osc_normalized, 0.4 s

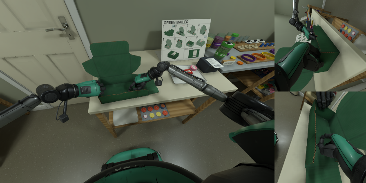R 497 -111 7, -3 6 -100, 35 94 5, 0, tips 33 78 95, 29 110 122, 5 40 64, -10 38 59, -22 37 55. L 482 122 62, 63 -11 -77, 7 99 -8, 5, tips 11 -35 124, 21 -55 125, 4 -55 126, -13 -50 121, -28 -51 109. Base. Head -11 45. Camera 134 -16 478, 60 -14 -79, -19 -98 3

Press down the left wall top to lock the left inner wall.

[0.000, 0.000, 0.000, 0.000, 0.000, 0.000, 1.00, 0.000, 0.000, 0.000, 0.000, 0.000, 0.000, 0.000, 0.000, 0.000, 0.000, 0.000, 0.000, 0.000, 0.000, 0.000, -0.002, -0.005, -0.023, 0.002, 0.008, 0.078, 1.00, 0.000, 0.000, 0.000, 0.000, 0.000, 0.000, 0.000, 0.000, 0.000, 0.000, 0.000, 0.000, 0.000, 0.000, 0.000, 0.000, 0.000, 0.000, 0.000, 0.000]
